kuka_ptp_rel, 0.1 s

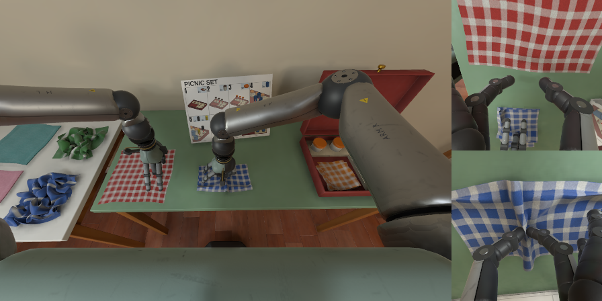R joints 91 7 -115 97 -65 -3 87, 451 9 26, 2 0 -100, -4 100 0, 0, tips 0 -11 145, 23 87 140, 0 6 147, -23 84 142. L joints 104 48 -123 114 -66 0 -27, 465 267 82, -1 1 -100, 100 1 -1, 35, tips 0 27 145, 23 -102 129, 0 -25 147, -23 -102 129. Torso joints 772. Base. Head 0 54. Camera 129 2 668, 58 0 -81, 0 -100 0

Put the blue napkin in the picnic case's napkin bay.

R: PTP_REL {A1 0.49, A2 0.18, A3 0.43, A4 0.30, A5 -0.44, A6 0.43, A7 0.12}
R: SET_index({index_x 0.0, index_y -1.1, index_z 1.0})
R: SET_ring({ring_x 0.0, ring_y -1.5, ring_z 0.4})
L: GRIP(35.8)
